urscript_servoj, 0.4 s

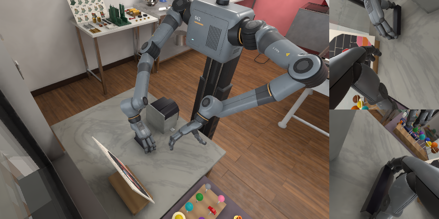R joints 48 12 -59 54 80 -50 -61, 572 59 24, 6 1 -100, -2 100 1, 96, tips 16 -18 119, 30 116 118, 6 114 121, -18 106 121. L joints 63 82 -115 123 -5 -41 65, 474 269 131, 22 43 -88, -77 63 12, 96, tips 16 31 111, 31 -124 111, 6 -125 113, -20 -125 109. Torso joints 854. Base. Camera 931 554 854, -51 -51 -69, -75 66 6
servoj([0.8344, 0.2045, -1.0233, 0.9408, 1.3997, -0.8640, -1.0726]) # right
rq_move(0) # right
set_thumb([0.016, -0.018, 0.119]) # right
set_index([0.030, 0.116, 0.118]) # right
set_middle([0.006, 0.114, 0.121]) # right
set_ring([-0.018, 0.106, 0.121]) # right
servoj([1.1071, 1.4309, -2.0026, 2.1453, -0.0788, -0.7165, 1.1285]) # left
rq_move(0) # left
set_thumb([0.016, 0.031, 0.111]) # left
set_index([0.031, -0.124, 0.111]) # left
set_middle([0.006, -0.125, 0.113]) # left
set_ring([-0.020, -0.125, 0.109]) # left
set_torso([0.854])
set_base([0.000, 0.000, 0.0000])

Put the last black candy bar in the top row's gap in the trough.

servoj([0.8326, 0.2827, -1.0180, 1.1061, 1.3562, -0.9087, -0.9587]) # right
set_thumb([0.017, 0.004, 0.123]) # right
set_index([0.029, 0.097, 0.125]) # right
set_middle([0.006, 0.102, 0.124]) # right
servoj([1.1071, 1.4307, -2.0025, 2.1440, -0.0788, -0.7154, 1.1287]) # left
set_thumb([0.017, 0.030, 0.111]) # left
set_base([0.000, 0.000, 0.0003])
